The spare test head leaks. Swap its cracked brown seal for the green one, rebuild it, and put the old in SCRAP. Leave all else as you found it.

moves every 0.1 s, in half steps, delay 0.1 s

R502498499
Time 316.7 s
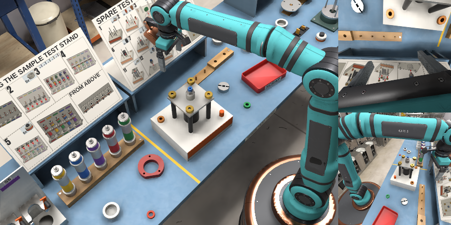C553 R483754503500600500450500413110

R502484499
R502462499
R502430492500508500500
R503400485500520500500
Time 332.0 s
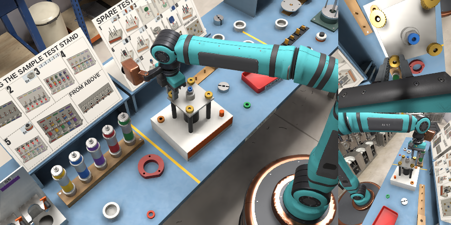C553 R485754460500600501566500425024

R501498497498352501500
R500498496498352501500
R499498496498352500500
R500498496498352500500
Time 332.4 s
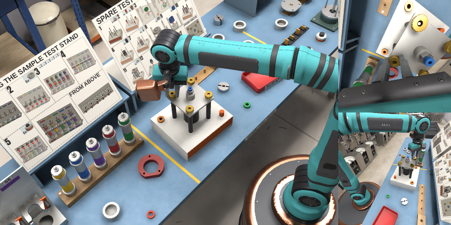C553 R484754460500600500600500499024

R501498496498352500500
R502498496498372499500
R502498497500408500500
R502498496500446500500
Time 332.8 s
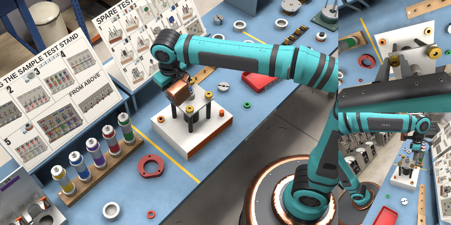C553 R484754460499600500569500572024

hold
hold
hold
hold
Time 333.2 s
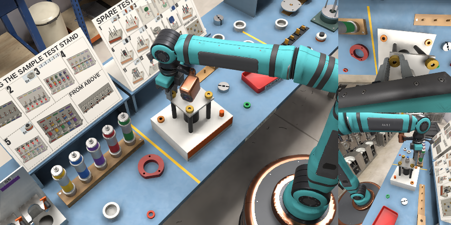C553 R484754460499600500550500586024

R501498497499500498515
R501498497499500498509
hold
hold
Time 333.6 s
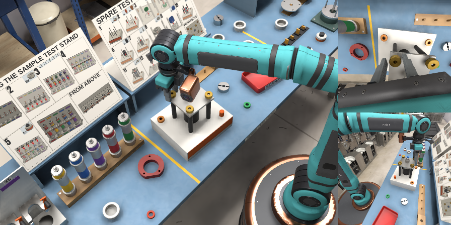C553 R484754459500600500550500587033

R503498501500508500500
R503498501501548502500
R503498501500592500500
R502496499500628500500
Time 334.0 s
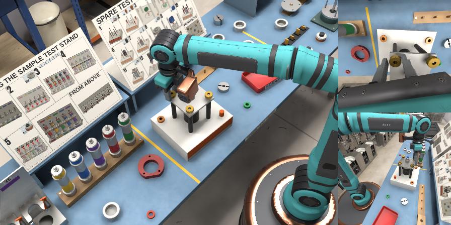C553 R484754460500600500560500580033

R501498499500642500500
R503498500500648500500
R503498499500648500500
R502496498500648500500
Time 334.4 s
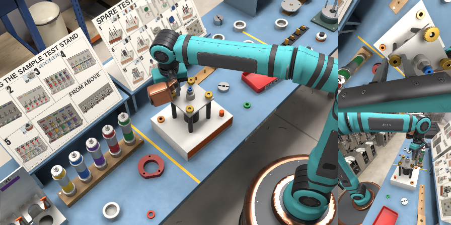C553 R484754459501600500599499514033

R502498500500648502500
R502498500500648502500
R503498501501650502500
R502498499500650500500
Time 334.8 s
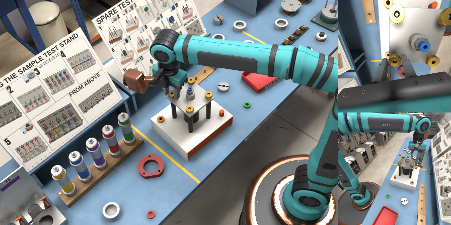C553 R484754460500600499577499436033

R503498500501648499500
R503498499501648498500
R503496499503648499500
R502496498502648500500
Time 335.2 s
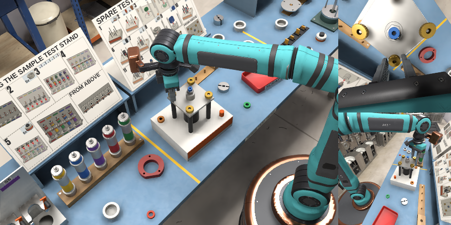C553 R484754460500600499504499400033

R502498500502648500500
R502498500500648500500
R502498499500648500500
R502498499502650499500
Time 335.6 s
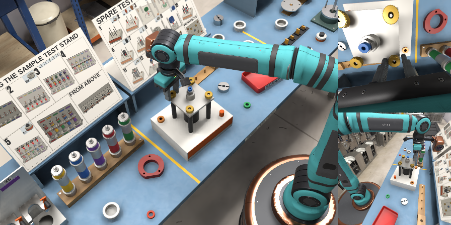C553 R484754460500600499429499429033

R503498500501650498500
R503498499501648498500
R502498501499648498500
R502498500498648498500
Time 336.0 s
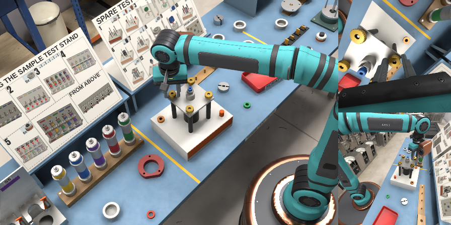C553 R484754460499600500400499505033

R502498500498648498500
R502498499500648500500
R502498499500642500500
R501498499500612500500
